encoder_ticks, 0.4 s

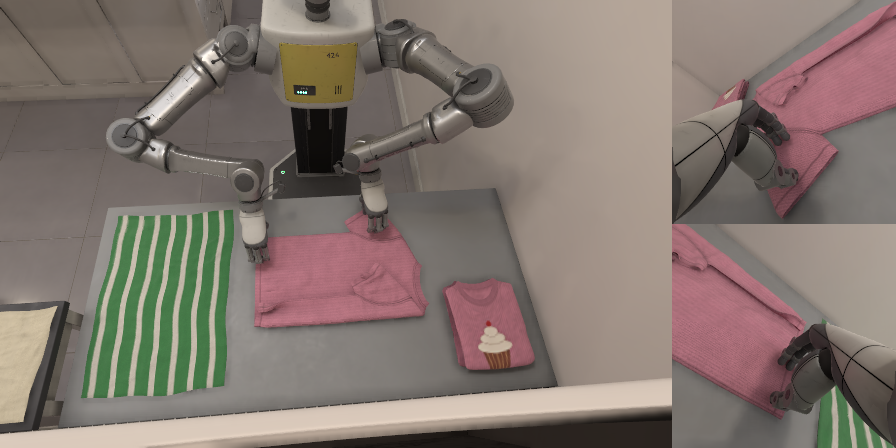R joints 55 60 -71 131 30 -79 86, 583 -175 828, 3 0 -100, 100 4 3, 43, tips 14 21 134, 25 80 136, 7 81 135, -11 81 131. L joints 108 45 -116 128 -128 72 -47, 499 143 831, 3 1 -100, -96 -28 -3, 46, tips 13 -20 134, 25 -82 136, 7 -83 135, -11 -83 131. Torso joints 626. Base. Camera 1014 -6 1844, -44 4 -89, 4 100 3
2673,2729,1235,3540,2391,1146,3023,43,14,21,134,25,80,136,7,81,135,-11,81,131,3273,2557,730,3505,596,2871,1518,46,13,-20,134,25,-82,136,7,-83,135,-11,-83,131,626,0,0,2048

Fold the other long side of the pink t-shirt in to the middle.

2661,2729,1231,3539,2379,1151,3024,44,14,21,134,25,81,136,7,81,135,-11,82,131,3257,2539,735,3495,606,2894,1549,49,14,-18,134,25,-83,136,7,-83,135,-11,-84,131,626,0,0,2048
